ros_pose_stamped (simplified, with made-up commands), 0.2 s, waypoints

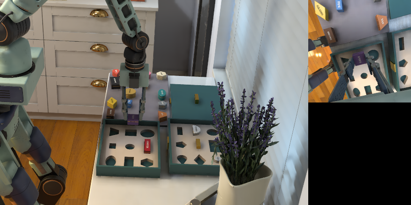R 426 33 88, 1 1 -100, 100 2 1, 37. Base. Camera 466 -1461 1015, 2 86 -51, 100 1 5
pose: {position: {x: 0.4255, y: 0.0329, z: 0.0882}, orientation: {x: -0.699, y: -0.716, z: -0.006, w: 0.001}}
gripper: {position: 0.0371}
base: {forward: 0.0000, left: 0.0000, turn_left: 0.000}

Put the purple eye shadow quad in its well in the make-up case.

pose: {position: {x: 0.4215, y: 0.0145, z: 0.0712}, orientation: {x: -0.700, y: -0.714, z: -0.002, w: 0.001}}
gripper: {position: 0.0323}
